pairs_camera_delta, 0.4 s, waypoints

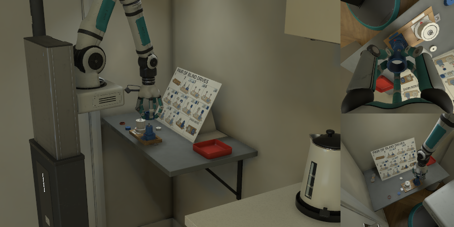R -95 8 2119, 1 95 31, 86 -17 48, 40, tips 0 -27 146, 25 -8 146, 16 22 146, -17 23 146, -27 -9 146. Base. Camera 792, -1 -95 -31

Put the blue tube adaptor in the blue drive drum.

position x=-5 y=+1 z=+7 rotation rx=+0.2 ry=+0.5 rz=+0.4 grip=-14 thumb thumb_x=+0 thumb_y=+13 thumb_z=-6 index index_x=-19 index_y=+6 index_z=-9 middle middle_x=-11 middle_y=-15 middle_z=-9 ring ring_x=+12 ring_y=-15 ring_z=-9 little little_x=+16 little_y=+6 little_z=-8 | base forward=+0 left=-1 turn_left=+0.0
